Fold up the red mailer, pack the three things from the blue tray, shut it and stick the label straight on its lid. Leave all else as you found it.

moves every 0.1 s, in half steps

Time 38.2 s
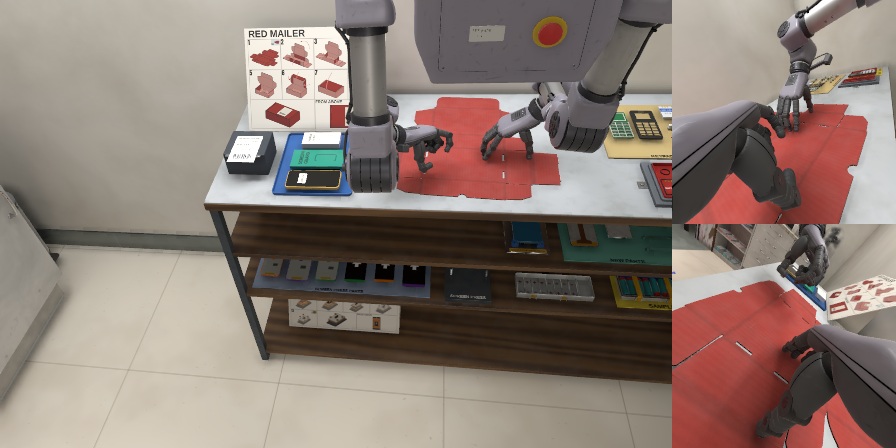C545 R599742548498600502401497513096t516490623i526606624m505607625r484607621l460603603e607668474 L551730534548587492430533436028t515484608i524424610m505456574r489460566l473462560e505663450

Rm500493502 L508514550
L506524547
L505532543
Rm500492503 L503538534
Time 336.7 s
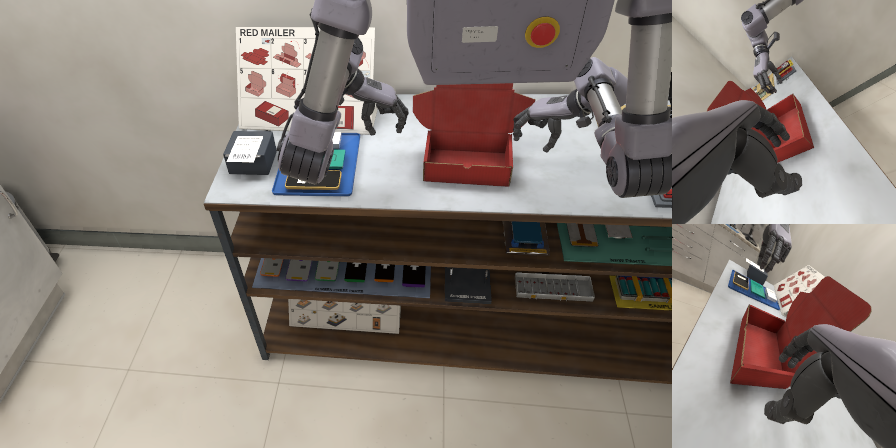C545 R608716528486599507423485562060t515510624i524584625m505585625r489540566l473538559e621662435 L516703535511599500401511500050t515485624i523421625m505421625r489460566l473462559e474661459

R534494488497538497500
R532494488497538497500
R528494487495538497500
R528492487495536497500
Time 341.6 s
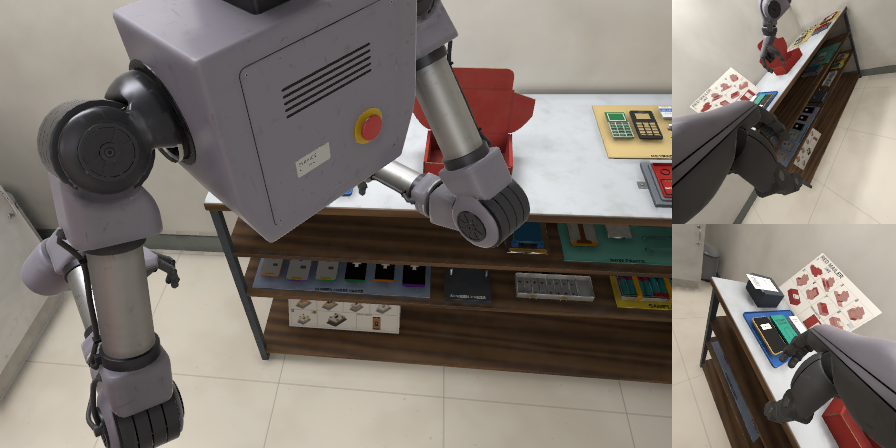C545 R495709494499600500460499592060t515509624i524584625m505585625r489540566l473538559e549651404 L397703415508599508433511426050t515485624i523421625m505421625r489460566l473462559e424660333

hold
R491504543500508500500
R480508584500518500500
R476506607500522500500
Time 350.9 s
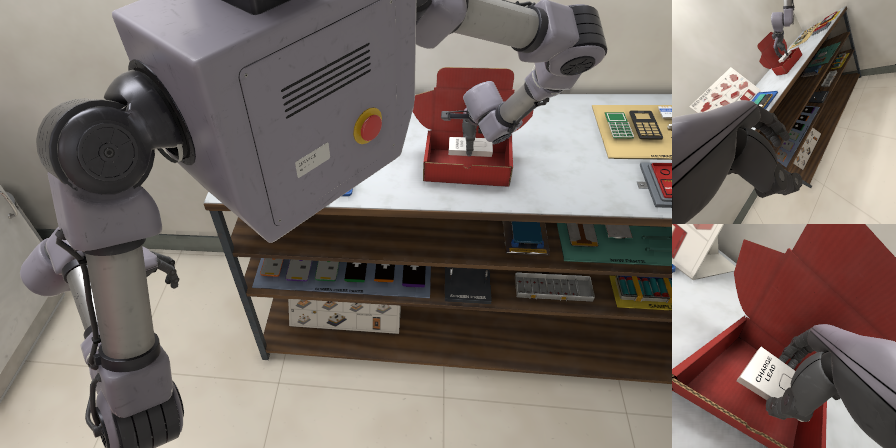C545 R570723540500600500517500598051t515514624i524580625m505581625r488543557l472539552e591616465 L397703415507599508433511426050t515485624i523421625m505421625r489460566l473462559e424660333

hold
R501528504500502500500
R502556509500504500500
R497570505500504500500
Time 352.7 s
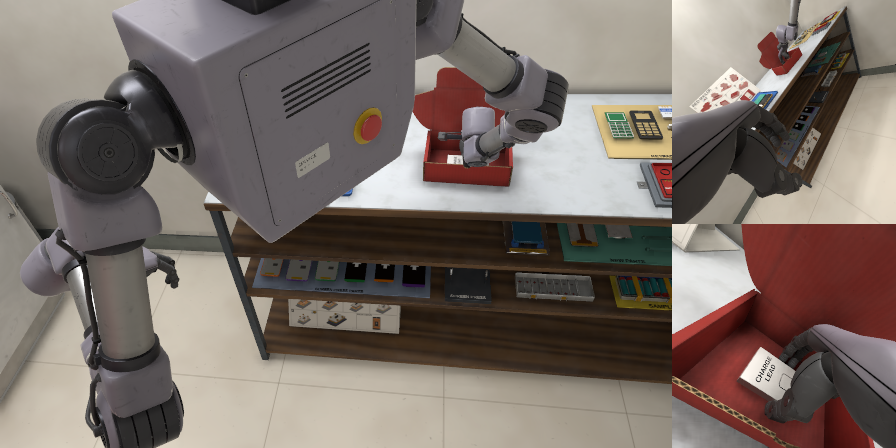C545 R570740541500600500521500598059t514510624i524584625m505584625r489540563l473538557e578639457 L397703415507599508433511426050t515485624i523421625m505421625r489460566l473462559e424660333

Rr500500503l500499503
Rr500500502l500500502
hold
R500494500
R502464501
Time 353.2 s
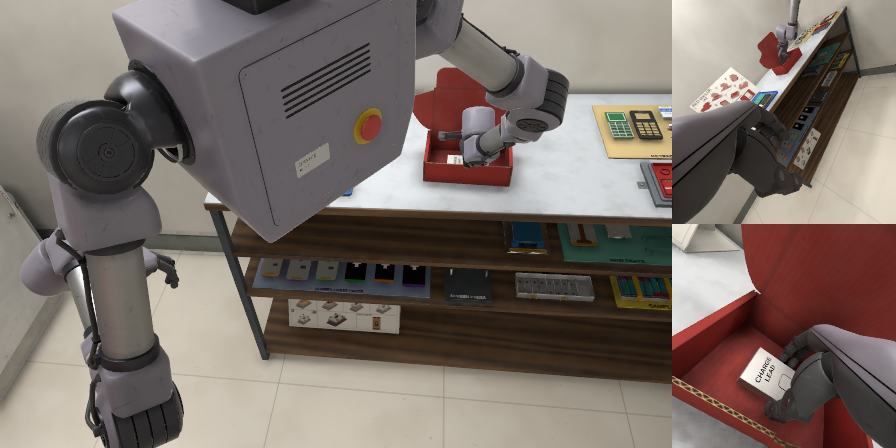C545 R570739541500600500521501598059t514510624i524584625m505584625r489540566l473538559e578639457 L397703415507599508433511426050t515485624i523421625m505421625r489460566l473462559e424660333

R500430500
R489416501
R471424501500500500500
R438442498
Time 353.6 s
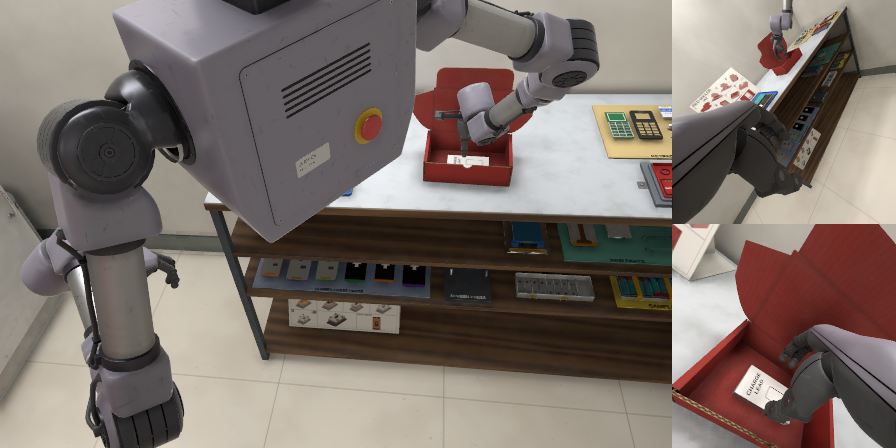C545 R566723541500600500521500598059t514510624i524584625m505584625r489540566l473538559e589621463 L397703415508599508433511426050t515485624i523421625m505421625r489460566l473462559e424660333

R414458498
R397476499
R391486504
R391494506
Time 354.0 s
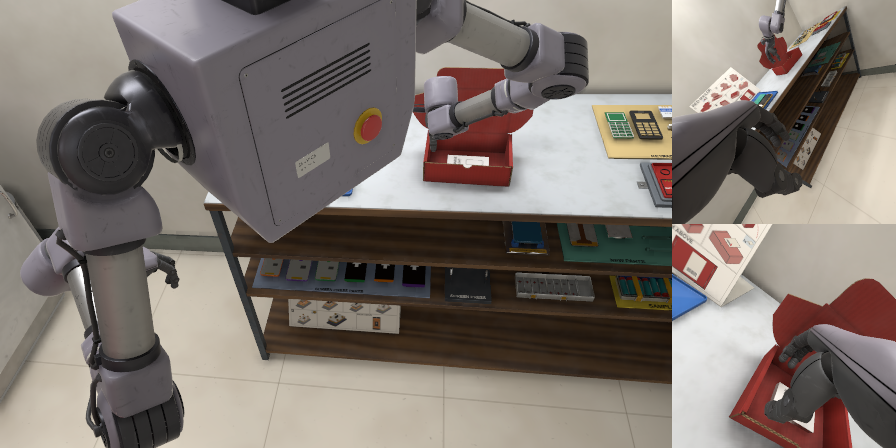C545 R545718542500600500521500598059t514510624i524584625m505584625r489540566l473538559e586626463 L397703415507599508433511426050t515485624i523421625m505421625r489460566l473462559e424660333

R393496507
R395496507
R395496507
R396498503
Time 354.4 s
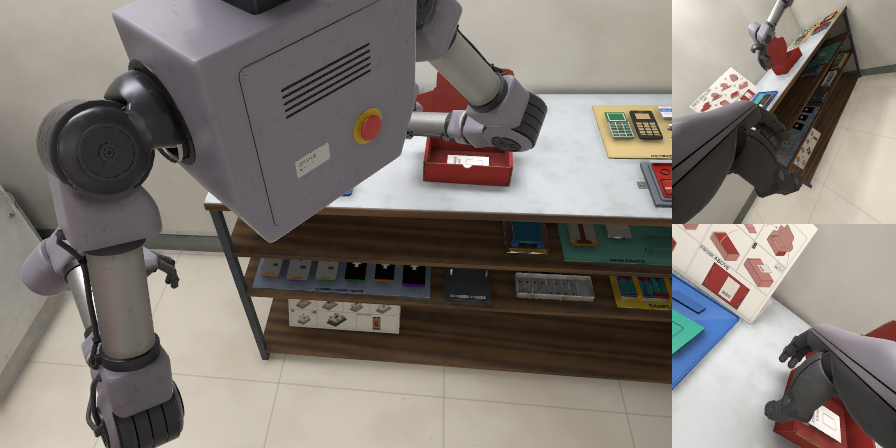C545 R523717543500600500521500598059t514510624i524584625m505584625r489540566l473538559e569647456 L397703415507599508433511426050t515485624i523421625m505421625r489460566l473462559e425660333

R395500499t501498500i500502500m500502500
R394504493500498500500t501495500i500505500m500505500
R396506487500494500500t500491500i501508500m500508500
R396508479500492500500i501507500m500507500
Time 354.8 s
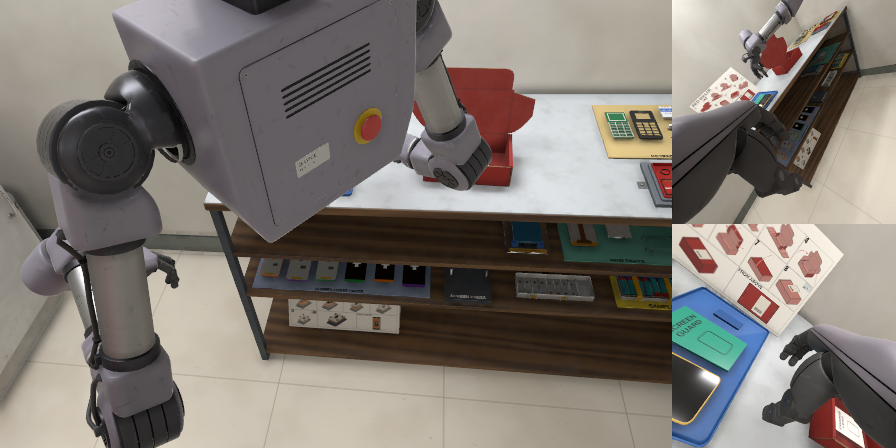C545 R500718541500600500518500598072t515503625i524590625m505590625r489540566l473538559e545663450 L397703415507599508433511426050t515485624i523421625m505421625r489460566l473462559e425660333

R399508475500492500500
R400510471500492500500
R402516472502494501500
R416538482502496501500
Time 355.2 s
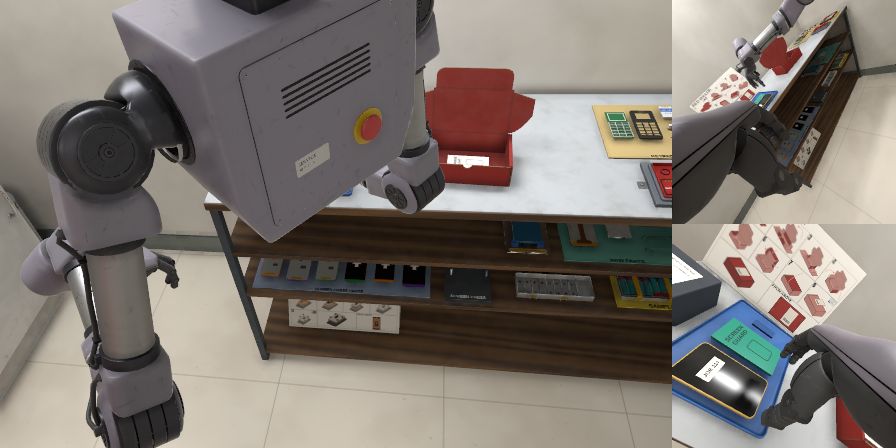C545 R480721535500600500513500599078t515500624i525593625m505593625r489540566l473538559e523668443 L397703415507599508433511426050t515485624i523421625m505421625r489460566l473462559e425660333

R437556496499496502500
R468544504
hold
hold
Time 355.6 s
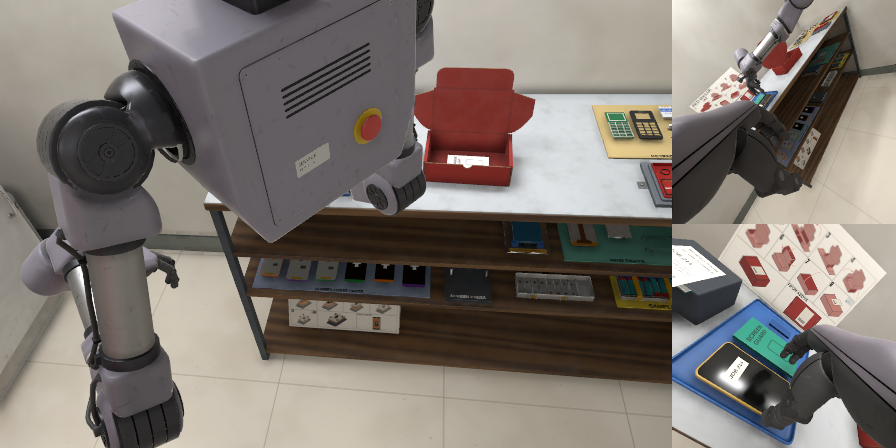C545 R473728535500600500512500599078t515500624i525593625m505593625r489540566l473538559e515669443 L397703415507599508433511426050t515485624i523421625m505421625r489460566l473462559e424660333

hold
hold
hold
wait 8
R492528500
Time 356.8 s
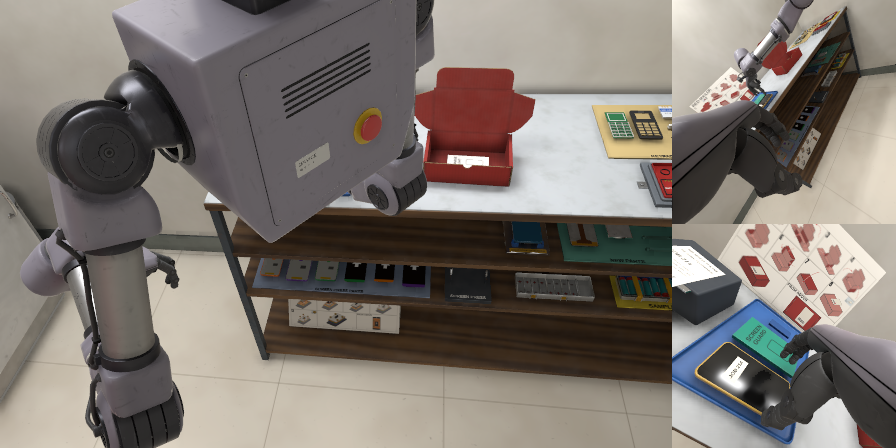C545 R473728535500600500512500599078t515500624i525593625m505593625r489540566l473538559e515669443 L397703415508599508433511426050t515485624i523421625m505421625r489460566l473462559e424660333

R483554502
R475554502
R472538503
R474526504
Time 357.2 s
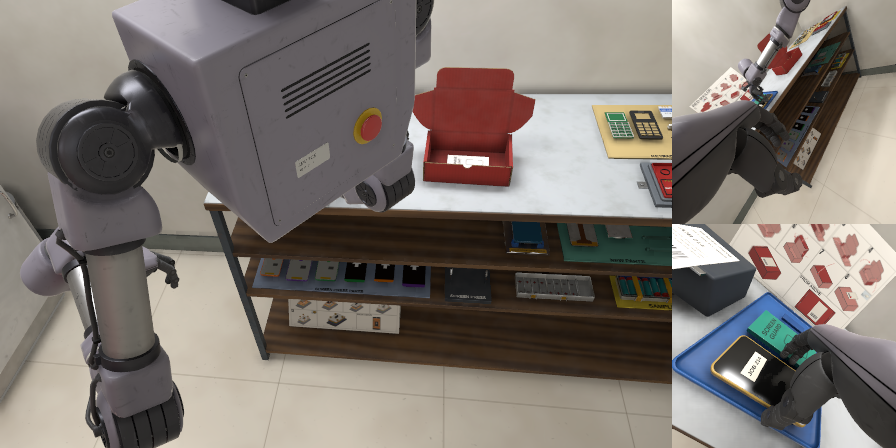C545 R468738536500600500512500599078t515500624i525593625m505593625r489540566l473538559e510669445 L397703415507599508433511426050t515485624i523421625m505421625r489460566l473462559e424660333

R476518504
R485510502
R494504500
hold
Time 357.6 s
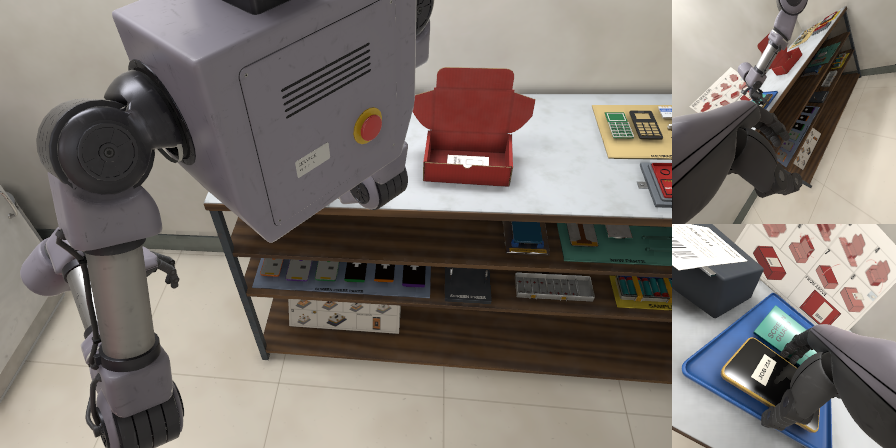C545 R466740536500600500512500599078t514500624i525593625m505593625r489540566l473538559e507668447 L397703415508599508433511426050t515485624i523421625m505421625r489460566l473462559e424660333

Rt501502500i500498500m500498500
Rt501505500i500495500m500495500
Rt501505500m500495500
Rt501506500i500495500m500495500
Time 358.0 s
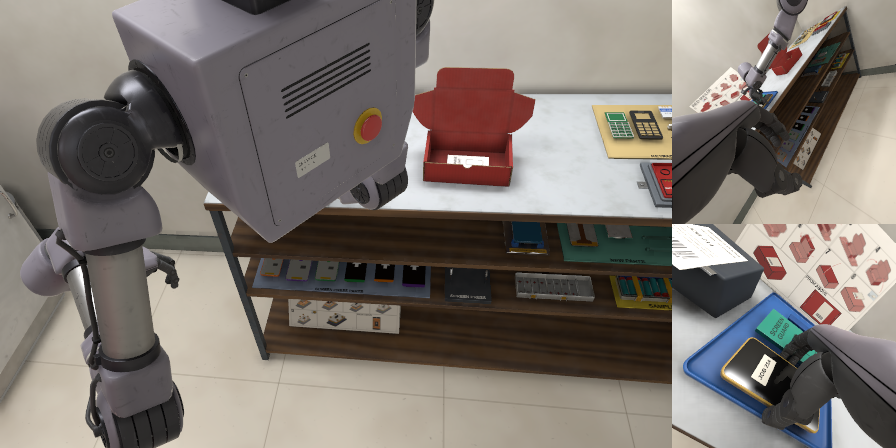C545 R466740536500600500512501599071t514503624i524589625m505589625r489540566l473538559e507668447 L397703415508599508433511426050t515485624i523421625m505421625r489460566l473462559e424660333

Rt501500500i500495500m500495500
Rt501502500i500499500m500499500
Rt500507501i500499500m500499500
Rt500513500i500497500m500498499r500500497l500500498
Rt500515500i500495500m500495499
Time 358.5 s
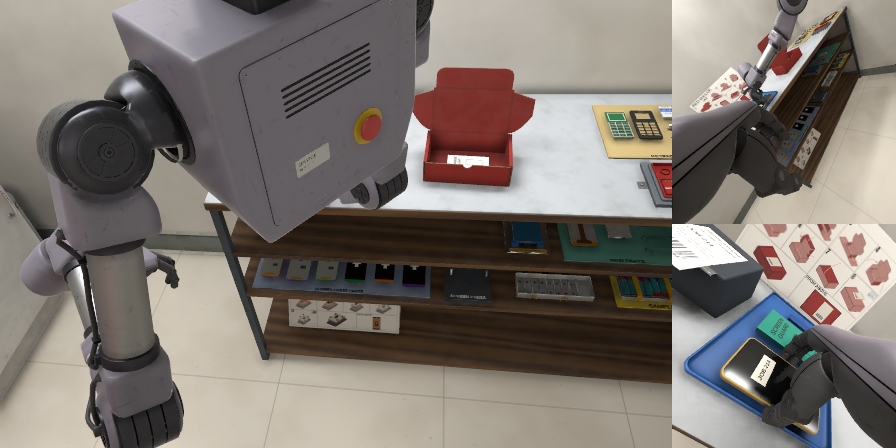C545 R466740536500600499512501599069t514504624i524588625m505588625r489540565l473538559e507668447 L397703415507599508433511426050t515485624i523421625m505421625r489460566l473462559e424660333

Rt501513500r500500497l500500497
Rt501513500i500493500m500493499r500500497
Rl500500498
Rr500500497l500500498
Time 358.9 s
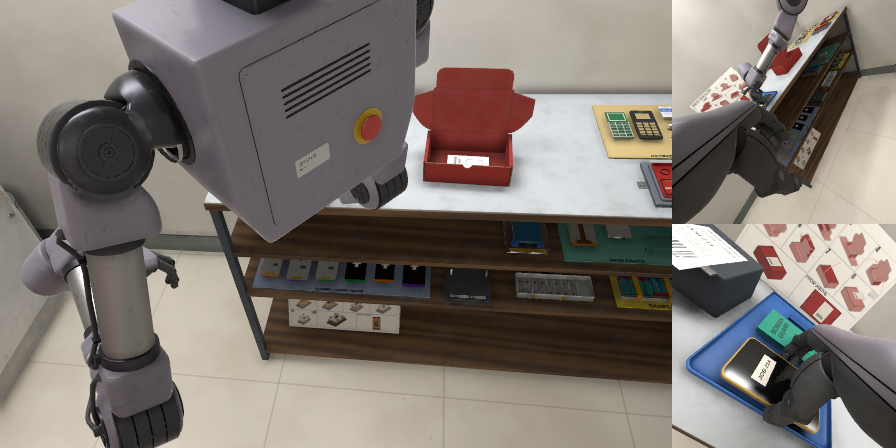C545 R466740536500600499512501599068t514505624i524587625m505587625r489540561l473538556e507668447 L397703415507599508433511426050t515485624i523421625m505421625r489460566l473462559e424660333

R500496500r500501497l500500498
R502474499
R509448498r500501497l500501498
R530426496
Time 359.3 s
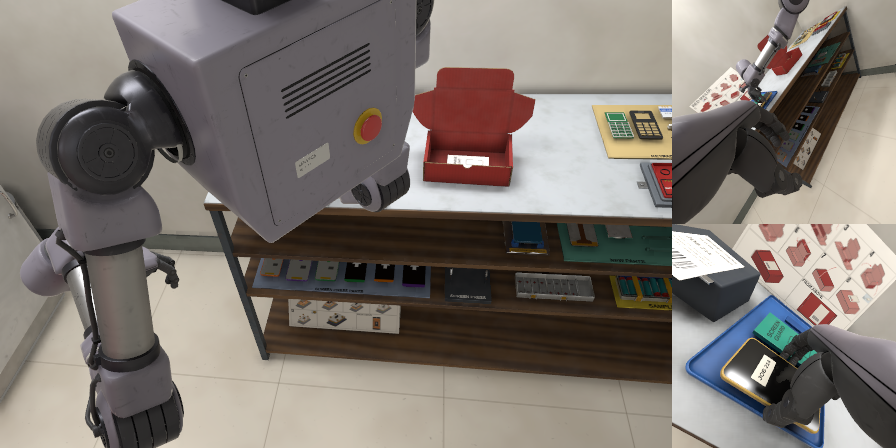C545 R467735536500600500512500599068t514505624i524587625m505587625r488541558l473538553e508669445 L397703415508599508433511426050t515485624i523421625m505421625r489460566l473462559e424660333

R553418493
R573430497501502498500r500501499l500501499
R585446508501504498500
R594466521500506500500
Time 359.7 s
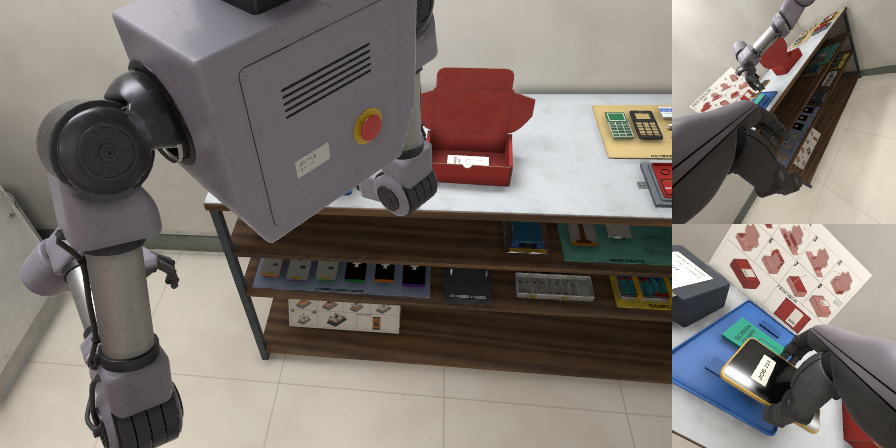C545 R481721535500600500513500599068t514505624i524587625m505587625r488542556l472539552e522668442 L397703415508599508433511426050t515485624i523421625m505421625r489460566l473462559e424660333

R602480529500508500500m500494500r500501500l500501499
R604488530500508500500
R603490525500508500500
R606494520
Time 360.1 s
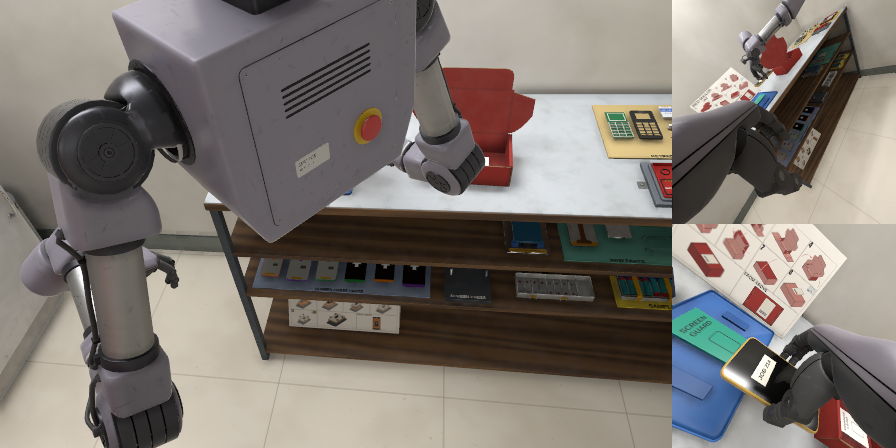C545 R502718541500600500519500598068t514505624i524587625m505587625r488543556l472540551e545663450 L397703415508599508433511426050t515485624i523421625m505421625r489460566l473462559e424660333

R608496514501504498500
R608498506
R608498500
R611500496
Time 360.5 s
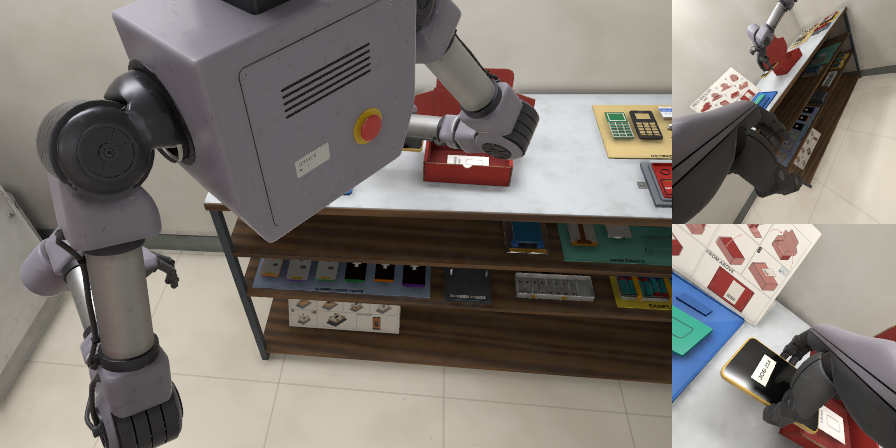C545 R525717543500600500521500598068t514505624i524587625m505587625r488543556l472540551e569648455 L397703415508599508433511426050t515485624i523421625m505421625r489460566l473462559e424660333

R611502494
R612504492
R608504491
R605508495
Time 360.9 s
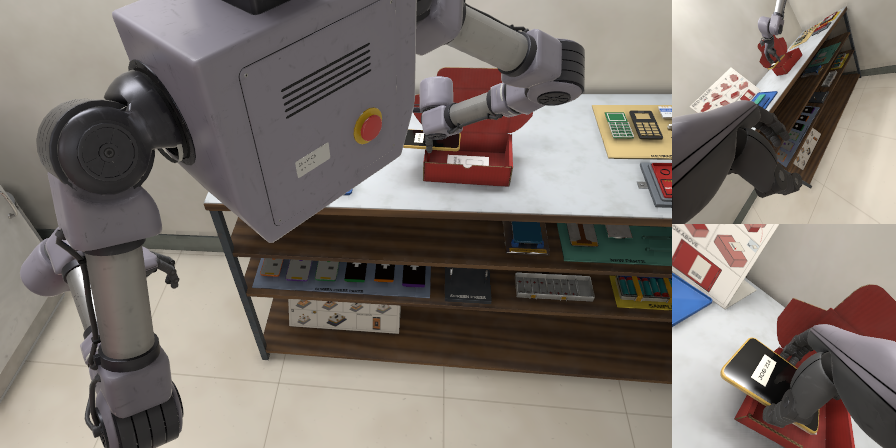C545 R548718541500600500520500598068t514505624i524587625m505587625r488543556l472540551e586626463 L397703415508599508433511426050t515485624i523421625m505421625r489460566l473462559e424660333

R602514496
R593522500
R582526501
R551518501
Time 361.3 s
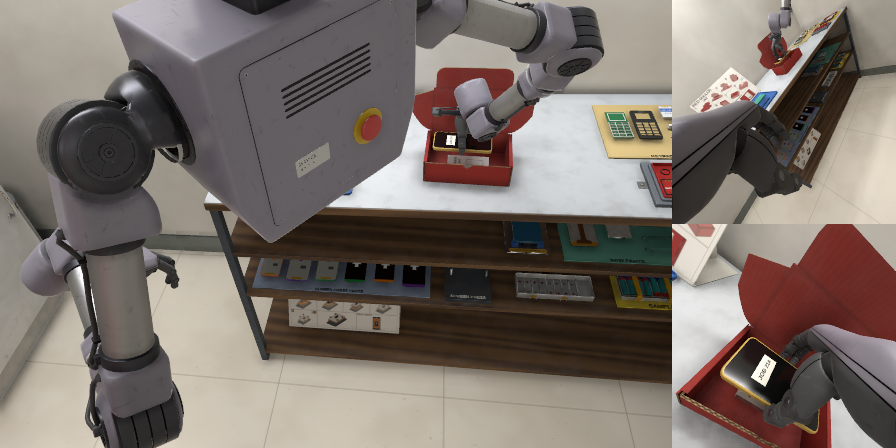C545 R568722541500600500520500598068t514505624i524587625m505587625r488543556l472540551e590617465 L397703415508599508433511426050t515485624i523421625m505421625r489460566l473462559e424660333

R518506501
hold
hold
hold
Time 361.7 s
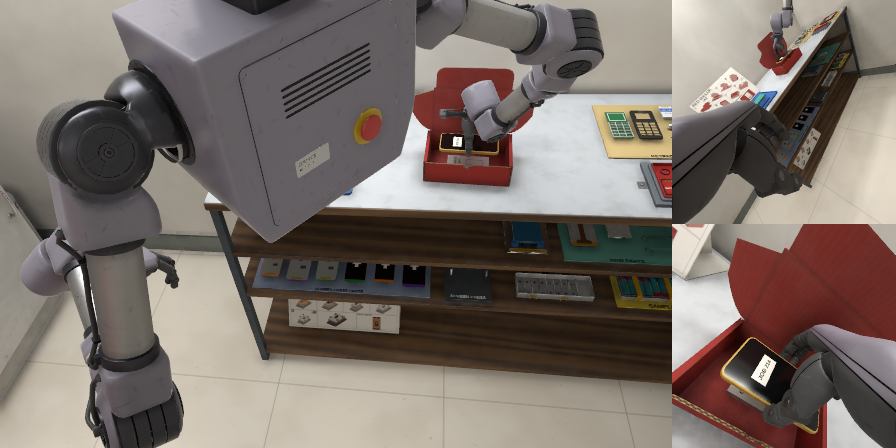C545 R570723541500600500521500598068t514505624i524587625m505587625r488543556l472540551e590618465 L397703415507599508433511426050t515485624i523421625m505421625r489460566l473462559e424660333

R500500500
hold
hold
hold
R500524500
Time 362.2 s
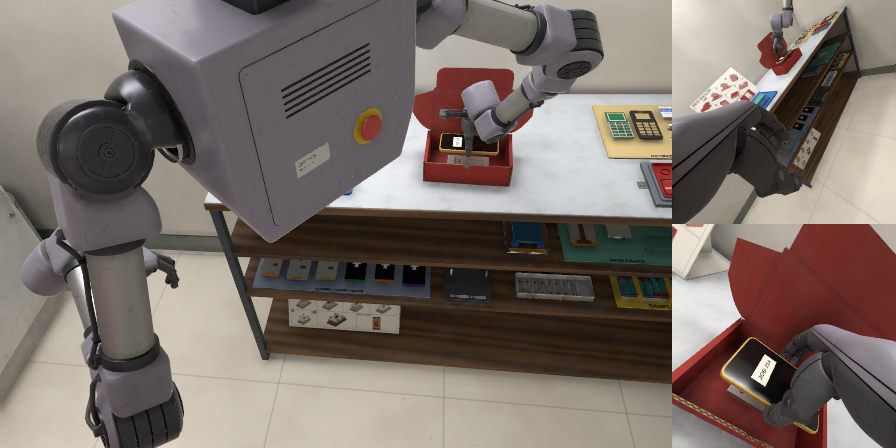C545 R570723541500600500521500598068t514505624i524587625m505587625r488543556l472540551e590618465 L397703415507599508433511426050t515485624i523421625m505421625r489460566l473462559e424660333

R500548500
R499558498
R500552500
R500540500500500500500
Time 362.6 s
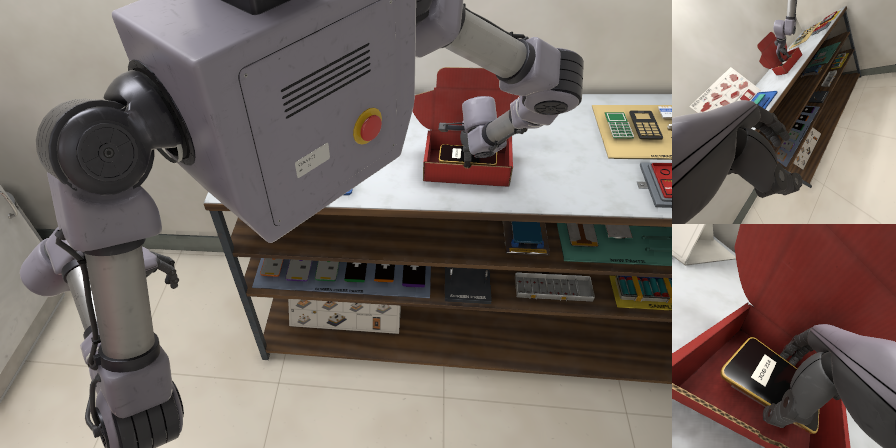C545 R571734541500600500521500598068t514505624i524587625m505587625r488543556l472540551e583633458 L397703415507599508433511426050t515485624i523421625m505421625r489460566l473462559e424660333

R498528499t501510500i500495500m500495499
R500512500t500503500i500498500m500498500
Rt500499500i500501500m500501500
hold
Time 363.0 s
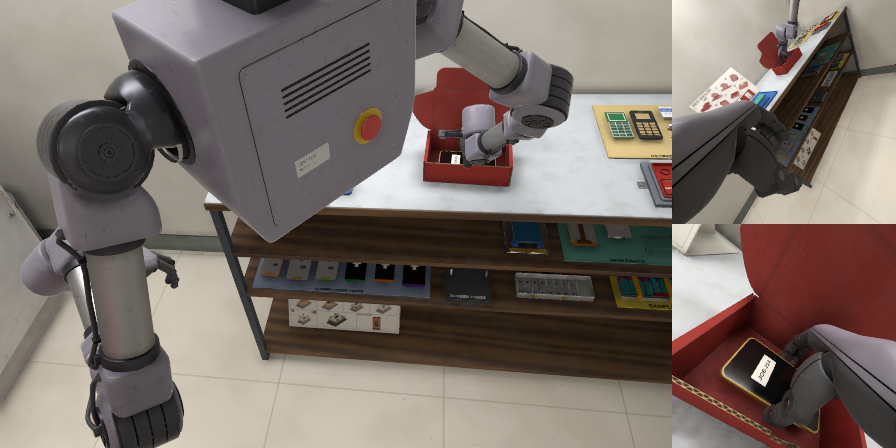C545 R570738541500600500521500598071t514503624i524589625m505588625r488543556l472540551e580637457 L397703415507599508433511426050t515485624i523421625m505421625r489460566l473462559e424660333

Ri500501500m500501500
Rt500499500i500501500m500501500
Rt500497500i500503500m500503500
Rt500496500i500503500m500504500
Rt500498500i500503500r500499502l500499502
Rt501500500r500498506l500499504
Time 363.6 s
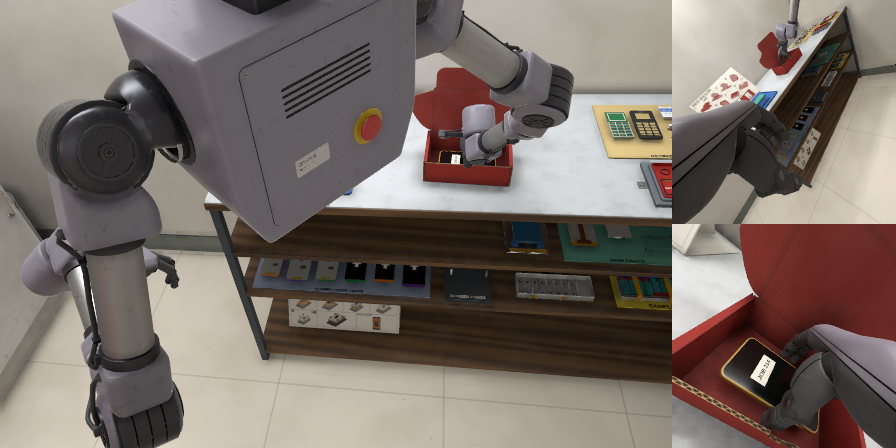C545 R570738541500600500521500598078t514499624i525592625m505593625r488543557l472539552e580637457 L397703415507599508433511426050t515485624i523421625m505421625r489460566l473462559e424660333

Rr500497507l501498505
Rr500498506l500498505
Rt500501500r500499504l500499504
Rr500500503l500500503
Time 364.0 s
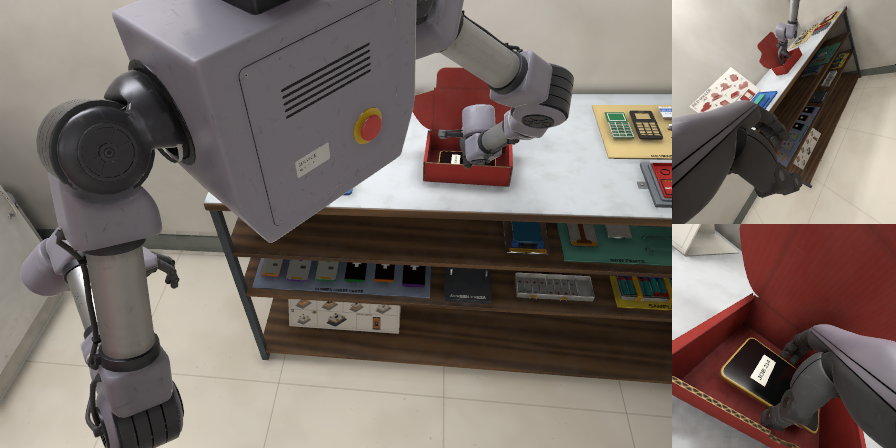C545 R570738541500600500521500598077t515501624i525593625m505593625r489540565l473538558e580637457 L397703415507599508433511426050t515485624i523421625m505421625r489460566l473462559e424660333

hold
R500494500
R501464502
R499434502
R483426502
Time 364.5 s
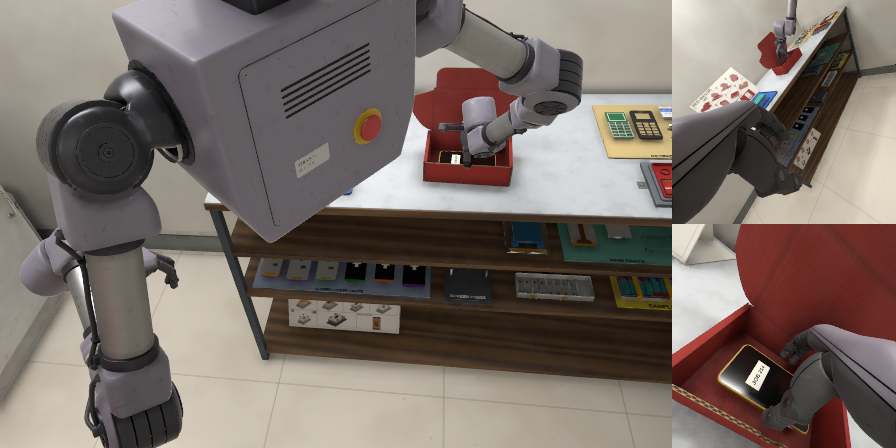C545 R570731541500600500521500598077t515501624i525593625m505593625r489540566l473538559e585629460 L397703415508599508433511426050t515485624i523421625m505421625r489460566l473462559e424660333

R459432497
R431450496
R411464499
R400480502
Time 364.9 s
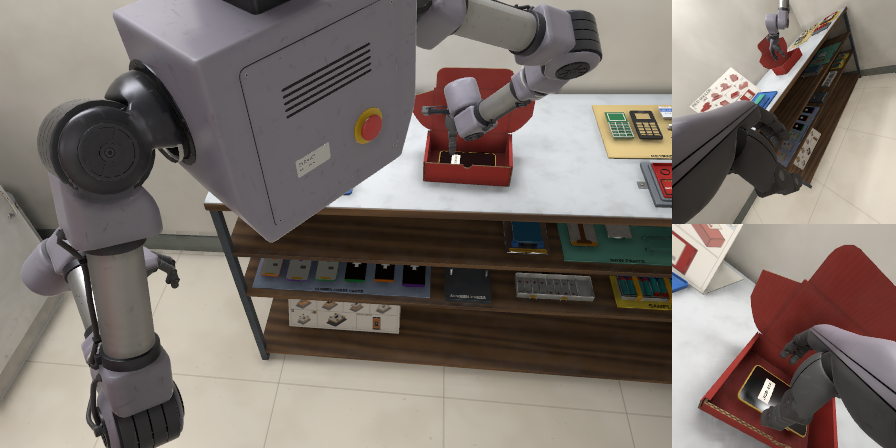C545 R557719541500600500521500598077t515501624i525593625m505593625r489540566l473538559e589619465 L397703415508599508433511426050t515485624i523421625m505421625r489460566l473462559e424660333

R398490504
R395494505
R397496508
R396496510
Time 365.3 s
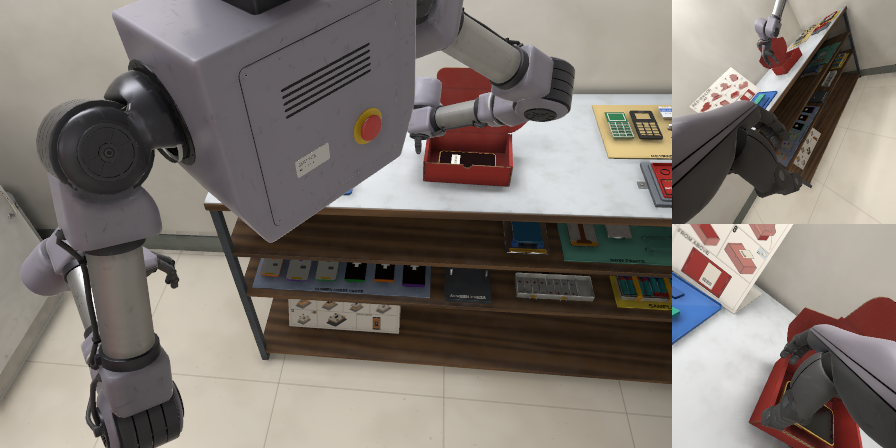C545 R536718542500600500521500598077t515501624i525593625m505593625r489540566l473538559e579638458 L397703415507599508433511426050t515485624i523421625m505421625r489460566l473462559e425660333

R394498509
R396498512
R399500515t500499500i500501500m500501500
R400502519500498500500t500497500i500503500m500504500
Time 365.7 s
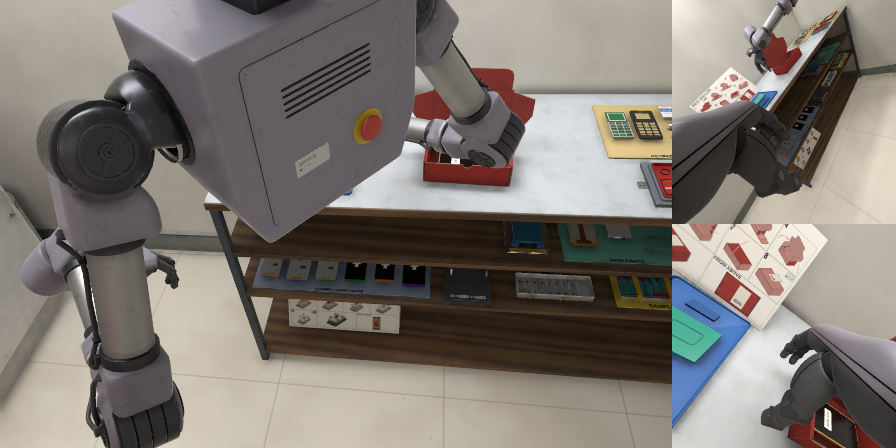C545 R514717544500600500521500598077t515501624i525593625m505593625r489540566l473538559e557656454 L397703415507599508433511426050t515485624i523421625m505421625r489460566l473462559e425660333

R399504523500494500500i500503500
R399506529500492500500m500502500
R404508533500492500500i500501500
R406510533500492500500
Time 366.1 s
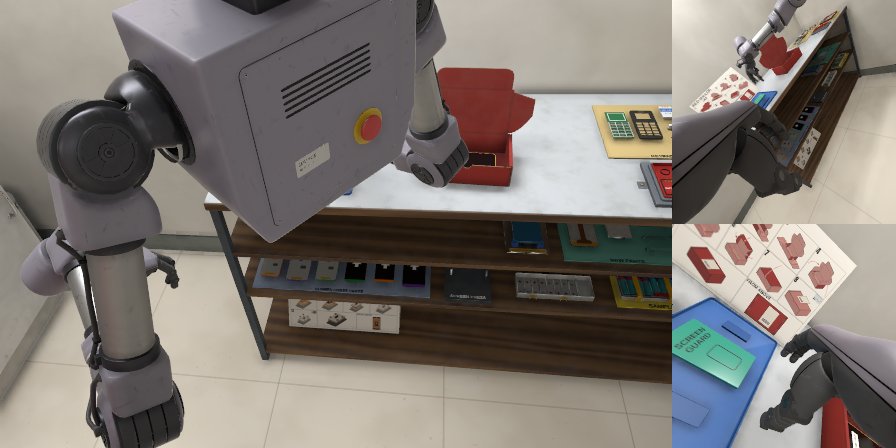C545 R493718550500600500516500599083t515498624i525596625m505596625r489540566l473538559e533666457 L397703415507599508433511426050t515485624i523421625m505421625r489460566l473462559e425660333

R408514536502492501500
R426536538
R447554538
R475542524
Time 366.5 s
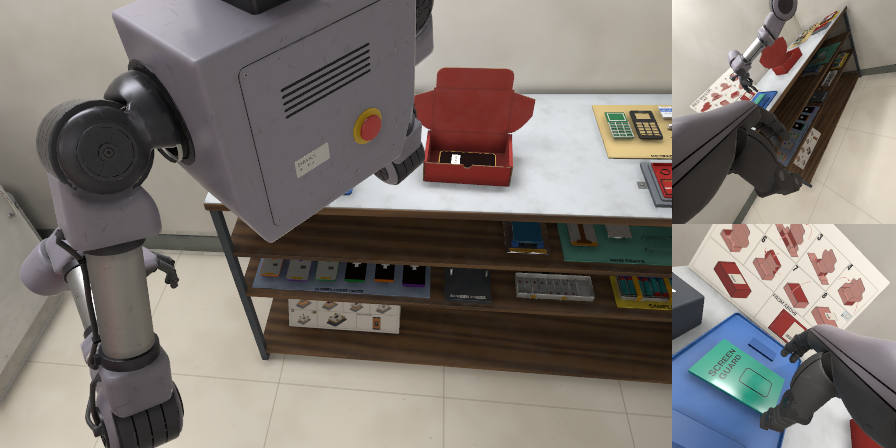C545 R477725558500600500512500599083t515498624i525596625m505596625r489540566l473538559e515666463 L397703415507599508433511426050t515485624i523421625m505421625r489460566l473462559e425660333

hold
hold
hold
hold
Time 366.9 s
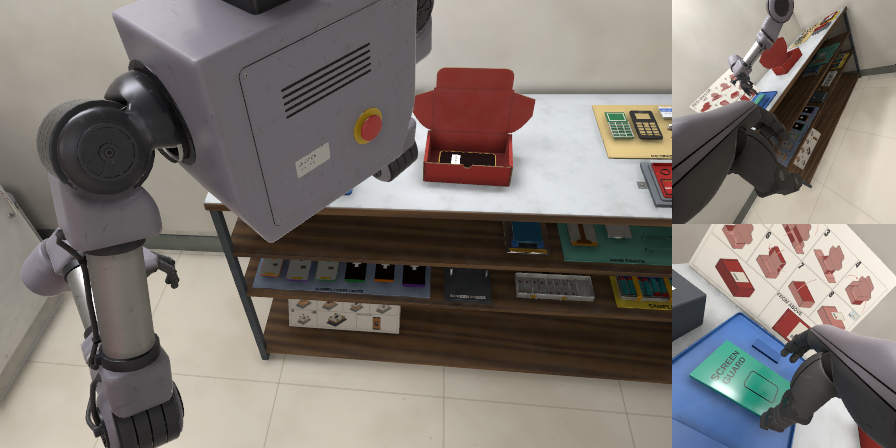C545 R476727559500600500512500599083t515498624i525596625m505596625r489540566l473538559e513666464 L397703415507599508433511426050t515485624i523421625m505421625r489460566l473462559e424660333

hold
hold
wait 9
R491528502
R483554502
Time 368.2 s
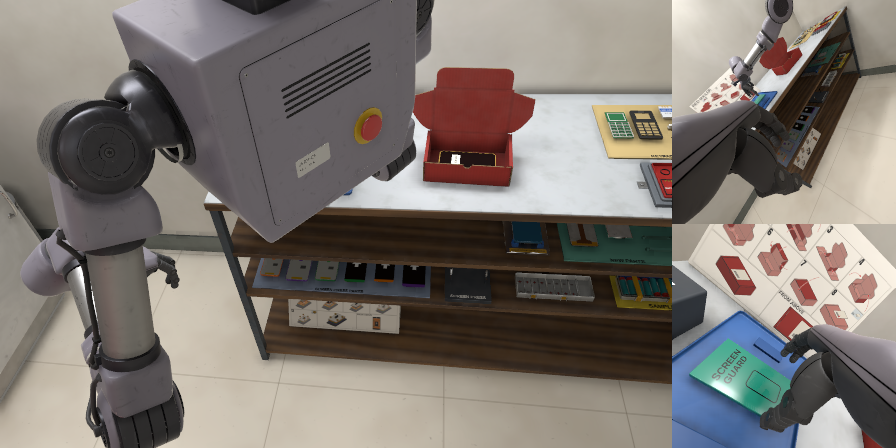C545 R476729559500600500512500599083t515498624i525596625m505596625r489540566l473538559e512666464 L397703415508599508433511426050t515485624i523421625m505421625r489460566l473462559e424660333

R475554502
R474538504
R474526505
R474520504
